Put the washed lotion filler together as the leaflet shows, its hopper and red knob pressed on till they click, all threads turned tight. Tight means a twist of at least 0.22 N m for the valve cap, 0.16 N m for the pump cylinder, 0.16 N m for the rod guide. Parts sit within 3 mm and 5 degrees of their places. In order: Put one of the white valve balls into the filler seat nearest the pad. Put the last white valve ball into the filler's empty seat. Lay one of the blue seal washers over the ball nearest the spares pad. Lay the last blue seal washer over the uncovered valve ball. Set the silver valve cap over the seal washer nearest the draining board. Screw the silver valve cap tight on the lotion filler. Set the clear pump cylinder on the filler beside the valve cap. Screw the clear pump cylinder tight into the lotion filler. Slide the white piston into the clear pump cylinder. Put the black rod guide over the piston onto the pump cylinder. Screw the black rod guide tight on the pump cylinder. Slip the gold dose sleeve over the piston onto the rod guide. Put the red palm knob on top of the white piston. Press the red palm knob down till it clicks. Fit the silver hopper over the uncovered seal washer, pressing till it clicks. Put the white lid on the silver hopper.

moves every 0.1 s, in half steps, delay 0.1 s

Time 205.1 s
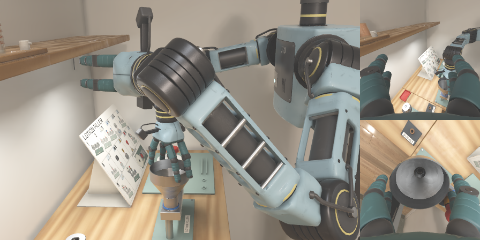C518 R489597451500600499442500581112t519434631i519565632m481565631r481434632e514539524 L474523392458510590591509541111t519566631i519434631m481434631r481566631e549571357

R501474502
R501464502
R502462504
R504470503
hold
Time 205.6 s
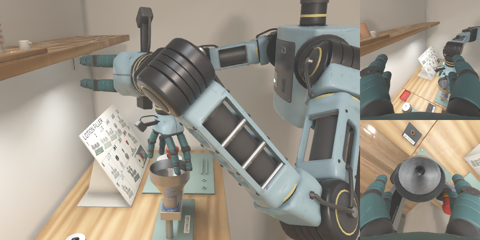C518 R488591451500600499442500581112t519433631i519566631m481566631r481434631e513536524 L474523392458510590591509541111t519566631i519434631m481434631r481566631e549571357

hold
hold
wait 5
R504480503t500508500i500493500m500493500r500507500
R504462503t500512500i500488500m500488500r500512500
R502452504t500512500i500488500m500489500r500512500
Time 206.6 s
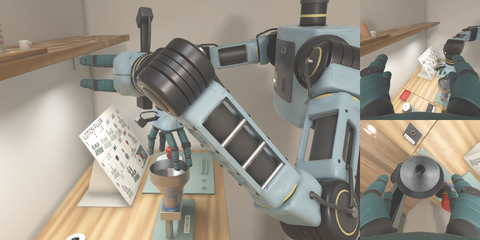C518 R489588451500600499442500581108t519438631i519562631m481562632r481438631e513535524 L474523392458510590591509541111t519566631i519434631m481434631r481566631e549571357

R502456504t500511500i500489500m500489500r500511500
R504472503t500511500i500489500m500489500r500511500
R503486501t500511500i500489500m500489500r500511500
Rt500511500i500489500m500489500r500511500
Rt500511500i500489500m500490500r500511500
